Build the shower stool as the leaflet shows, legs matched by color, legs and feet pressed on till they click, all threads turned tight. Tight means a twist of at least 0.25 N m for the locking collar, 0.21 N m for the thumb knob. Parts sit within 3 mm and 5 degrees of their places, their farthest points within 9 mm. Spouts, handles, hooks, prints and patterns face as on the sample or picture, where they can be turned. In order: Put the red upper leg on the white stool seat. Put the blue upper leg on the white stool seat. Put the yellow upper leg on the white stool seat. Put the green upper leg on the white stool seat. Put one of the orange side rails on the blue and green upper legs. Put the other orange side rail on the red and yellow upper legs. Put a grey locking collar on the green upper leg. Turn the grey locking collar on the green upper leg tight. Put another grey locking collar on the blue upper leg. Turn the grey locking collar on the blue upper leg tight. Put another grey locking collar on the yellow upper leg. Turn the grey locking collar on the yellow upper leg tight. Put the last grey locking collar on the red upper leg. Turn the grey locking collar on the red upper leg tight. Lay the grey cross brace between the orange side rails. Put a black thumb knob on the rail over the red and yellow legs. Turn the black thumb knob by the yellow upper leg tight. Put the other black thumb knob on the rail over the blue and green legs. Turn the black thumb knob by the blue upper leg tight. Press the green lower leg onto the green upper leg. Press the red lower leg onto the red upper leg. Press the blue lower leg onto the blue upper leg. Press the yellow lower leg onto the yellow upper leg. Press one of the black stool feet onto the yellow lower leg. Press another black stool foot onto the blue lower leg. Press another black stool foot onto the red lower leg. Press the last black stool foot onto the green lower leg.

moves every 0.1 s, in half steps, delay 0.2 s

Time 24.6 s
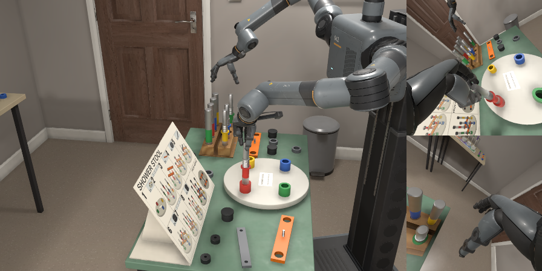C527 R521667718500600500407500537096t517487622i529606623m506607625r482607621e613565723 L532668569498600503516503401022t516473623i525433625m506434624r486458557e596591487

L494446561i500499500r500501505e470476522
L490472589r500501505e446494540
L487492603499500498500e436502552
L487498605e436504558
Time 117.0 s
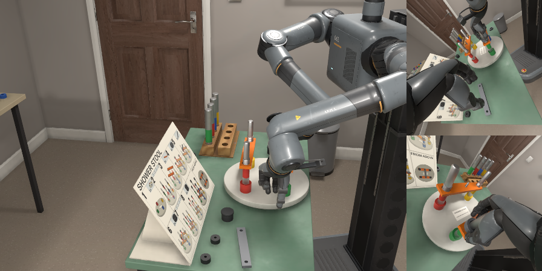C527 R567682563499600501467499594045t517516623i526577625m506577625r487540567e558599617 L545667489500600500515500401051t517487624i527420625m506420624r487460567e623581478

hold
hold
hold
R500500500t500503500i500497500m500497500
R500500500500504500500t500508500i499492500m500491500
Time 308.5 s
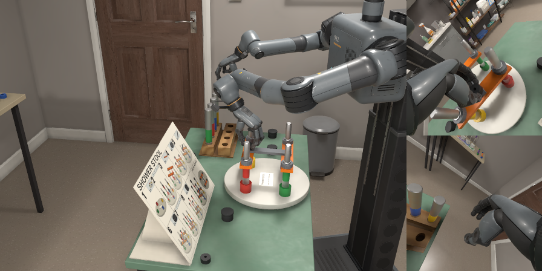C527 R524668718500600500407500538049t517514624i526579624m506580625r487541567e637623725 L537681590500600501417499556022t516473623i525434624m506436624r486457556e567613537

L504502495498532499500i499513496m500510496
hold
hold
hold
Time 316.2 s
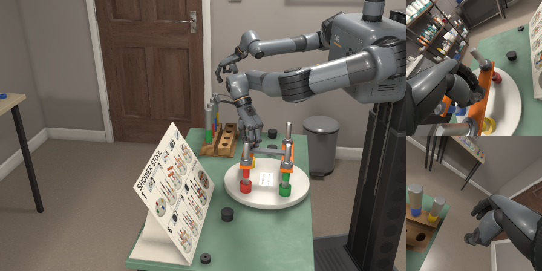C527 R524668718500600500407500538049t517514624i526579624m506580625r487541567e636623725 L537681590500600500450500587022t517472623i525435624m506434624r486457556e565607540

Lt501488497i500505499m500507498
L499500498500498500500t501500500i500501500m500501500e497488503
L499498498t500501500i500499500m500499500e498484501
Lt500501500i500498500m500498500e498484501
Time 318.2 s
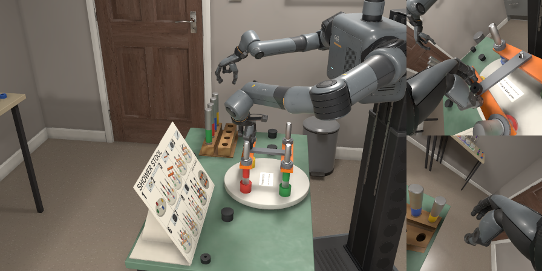C527 R524668718500600500407500538049t517514624i526579624m506580625r487541567e636623725 L536681589501600499480499402041t517482623i526425625m506424625r487460567e579604503

L507500504502424501500e540526466
L507500504501422502500e544558474
L505498506501416502500e545580484
L503498505499410502500
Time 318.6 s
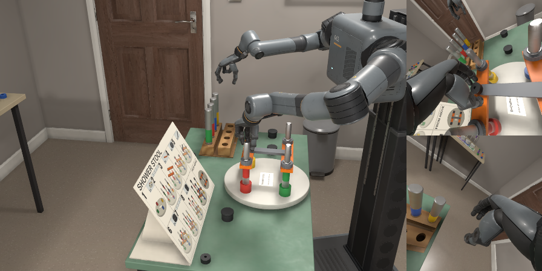C527 R524668718500600500407500538049t517514624i526579624m506580625r487541567e636623725 L537681589501600499539498408041t517482623i526425625m506424625r487460567e587603495

L503500505499402502500
L500498506499396504500
L498498506499392504500e492582560
L499498504499396504500
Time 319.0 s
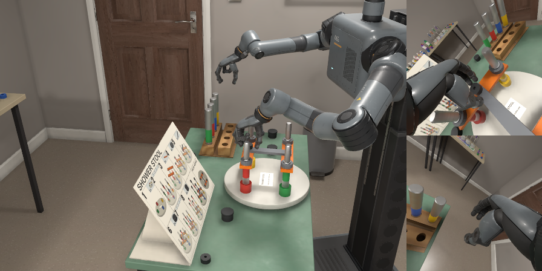C527 R524668718500600500407500538049t517514624i526579624m506580625r487541567e636623725 L537681590502600500589499455041t517482623i526425625m506424625r487460567e595621495

L499498502498406501500e473550575
L501498502498424501500
L501498502498456501500
hold
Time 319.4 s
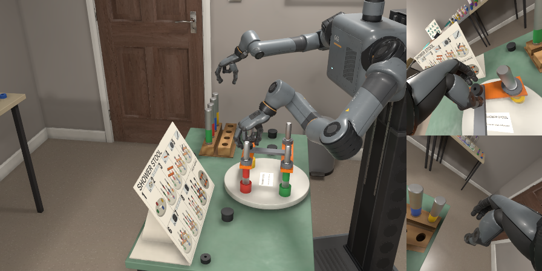C527 R524668718500600500407500538049t517514624i526579624m506580625r487541567e636623725 L537681590500600501596499527041t517482623i526425625m506424625r487460567e592636509

hold
hold
hold
L500500500500502500500t500495500i499505500m500506500
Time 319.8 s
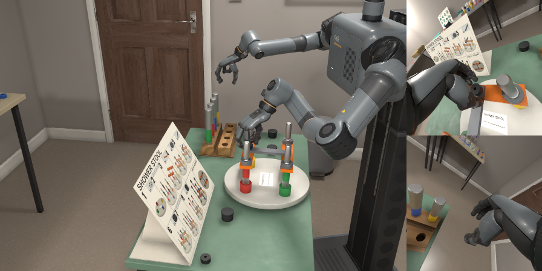C527 R524668718500600500407500538049t517514624i526579624m506580625r487541567e636623725 L537681590500600500592500539041t517482623i526425625m506424625r487460567e590639514

L500500500500508500500t500489500i499511500m500512500
L501502498500514500500t500489500i499511500m500511500
L501502498500518500500t501491498i500504499m500505498r500500499
L502502499500532500500t502478493i499509497m500510495r500500497
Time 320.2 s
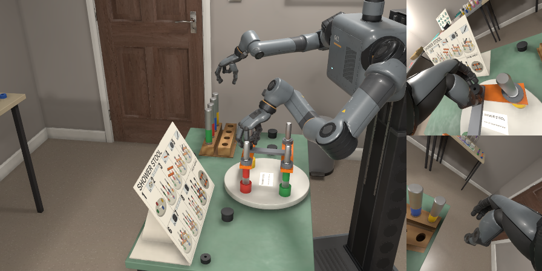C527 R524668718500600500407500538049t517514624i526579624m506580625r487541567e636623725 L537681590500600500594500535027t517475623i525432625m506431625r487460567e591639514

L502502499500556500500t504464484i499517493m500516491
L501500498500576500500t503471488i499514495m500514493r500500497
L501500496501592498500t503471488i499514495m500515493r500500497
L501500496501600498500t504466484i499518494m500518492r500500497
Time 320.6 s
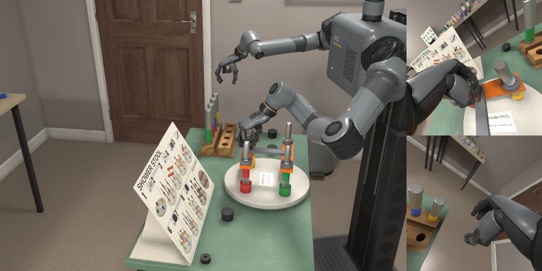C527 R524668718500600500407500538049t517514624i526579624m506580625r487541567e636623725 L537681590500600500600500504021t517471622i525434624m506433624r487460564e592635507

L499500496502600501500t504464483i498519493m500519492r500500497
L499500496502602501500t504466484r500500497
L497500497501602498500t503467485i499518494m500518492
L495502496501600498500t503469486i499517494r500499498
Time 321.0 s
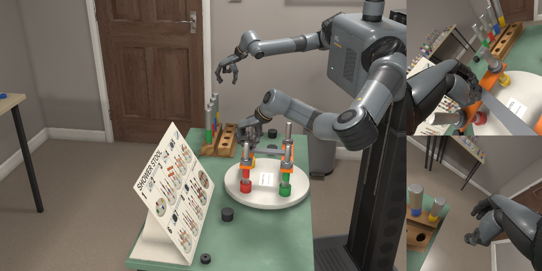C527 R524668718500600500407500538049t517514624i526579624m506580625r487541567e636623725 L537681590500600499576500435021t517470622i525433624m506432624r487460560e595621495

L493500496501596496500m500517493
L493500496500598500500t503470487i499516495r500499499
L494500498500604500500m500516493r500499499
L494500498501606498500t503471488r500499499
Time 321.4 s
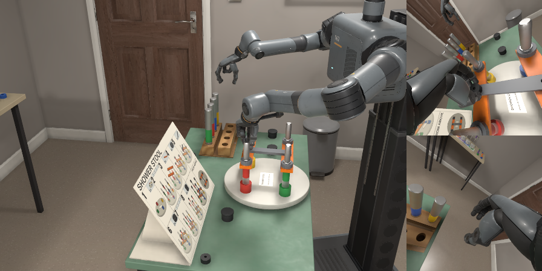C527 R524668718500600500407500538049t517514624i526579624m506580625r487541567e636623725 L537681590501600499512499401021t517470622i525433624m506432624r487459558e585601496

L494502500501604498500
L496502501500604500500
L498500501498602499500
L498500501498602499500
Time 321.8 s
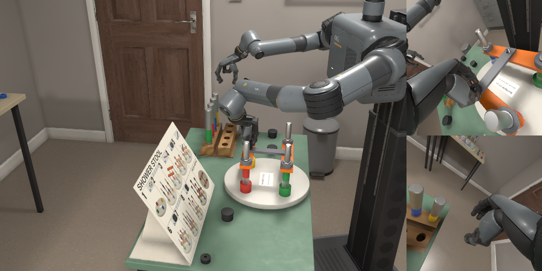C527 R524667718500600500407500538049t517514624i526579624m506580625r487541567e636623725 L537681589500600500439500421021t517470622i525433624m506432624r487458557e576606508

L498500501498602499500
L499500502498604499500
L499500502498604499500
L499502502498602499500
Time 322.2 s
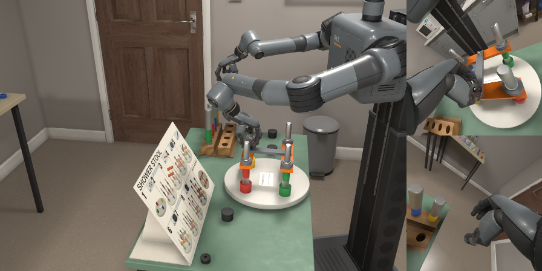C527 R524668718500600500407500538049t517514624i526579624m506580625r487541567e636623725 L536681590499600501401500485021t517470622i525433624m506432624r487458557e568608526

L502500501498604499500
L502500501498604499500
L502500501498596499500
L502502499498586501500
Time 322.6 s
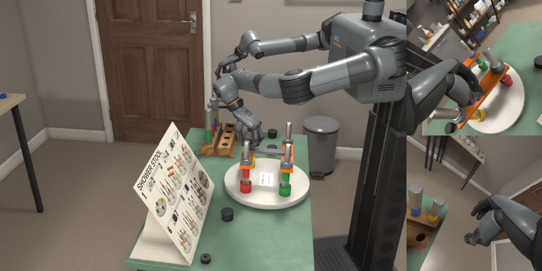C527 R524668718500600500407500538049t517514624i526579624m506580625r487541567e636623725 L536681590500600501419500559021t517471622i525434624m506432624r486458557e565608538

L503502497498562501500
L501500496498528499500
Lt502470487i499514495m500515494r500499500
L501502496500500500500
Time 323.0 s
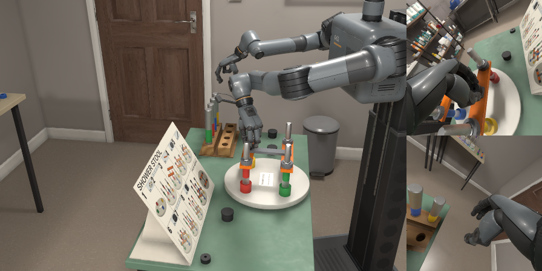C527 R524668718500600500407500538049t517514624i526579624m506580625r487541567e636623725 L536681591500600500461500592021t517471622i525434624m506433624r487458557e564605540

hold
hold
L501500498t502484495i500507498m500508497
L503498497t501500500i500499500m500501500e497486503
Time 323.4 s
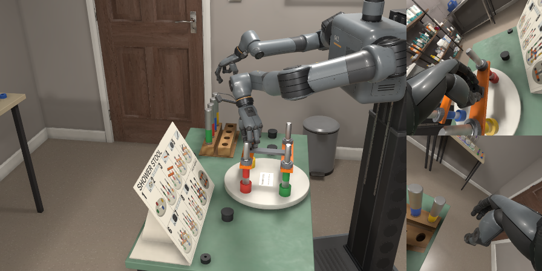C527 R524668718500600500407500538049t517514624i526579624m506580625r487541567e636623725 L536681591500600500462500592021t515471622i525435624m506433624r486457557e564605540

Lt500501500m500499500e497480503
L501498496500494500500i500498500m500498500e496480505
L501498498500470500500t500500499i500498500m500497500e493474515
L501498498500442500500t500501499i500497500m500497500
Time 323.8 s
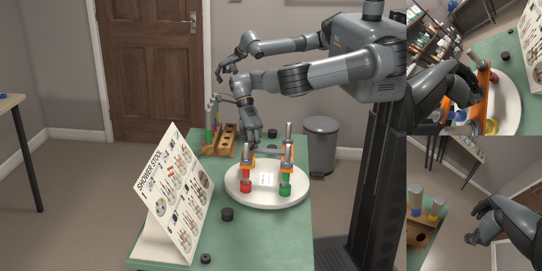C527 R524668718500600500407500538049t517514624i526579624m506580625r487541567e636623725 L536681590500600500461500592026t515475623i525433624m506432624r486457557e564603540

L498498499500418500500t501507500i501493500m500494500r500502504e500506500
L499500498500404500500t502508501i501494501r500502506
L501498498500398500500t501506501r500502507
L501500498500398500500t501502501i500498501m500499501r500501505e509512457
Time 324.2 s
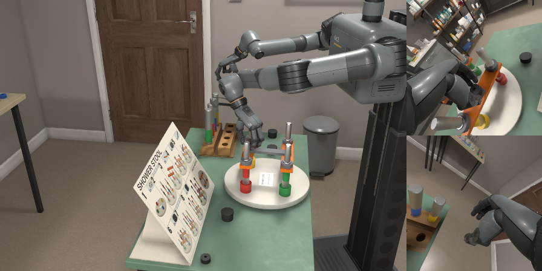C527 R524668718500600500407500538049t517514624i526579624m506580625r487541567e636623725 L536681590500600500423500564035t516479622i526428624m506426624r487458559e563601541

L501500498500400500500r500501504
L501500498502400501500t500499500
L501500498502398501500t500499500
L501500498502398501500
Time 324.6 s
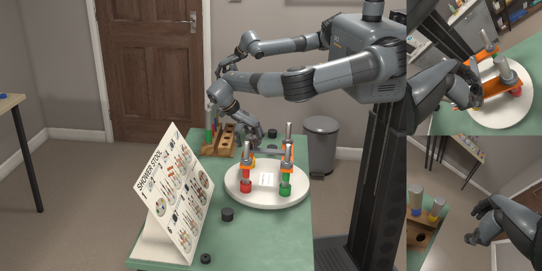C527 R524668718500600500407500538049t517514624i526579624m506580625r487541567e636623725 L536681590500600499400500493042t517483623i526425625m506424625r487460566e565604533

L502500499502398501500
L502500499501400502500e543484415
L502498499499398502500
L502498499502400501500
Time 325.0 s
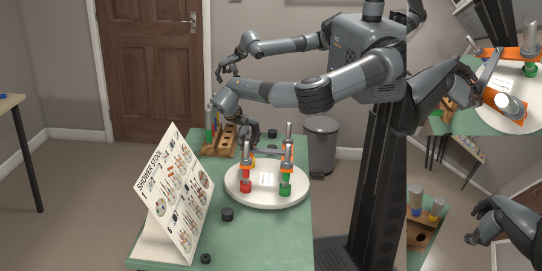C527 R524668718500600500407500538049t517514624i526579624m506580625r487541567e636623725 L536681590500600499433500425041t517482623i526425625m506424625r487460566e572605515

L504500499502414501500e537468447
L504500501501428502500
L502500501501434502500
L504500501502434501500
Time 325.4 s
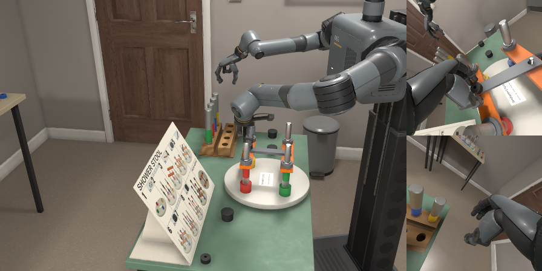C527 R524668718500600500407500538049t517514624i526579624m506580625r487541567e636623725 L536681589501600499497499400041t517482623i526425625m506424625r487460566e581599501

L505500504502436501500
L507500504500434500500
L505502504500422500500
L503500505499408502500
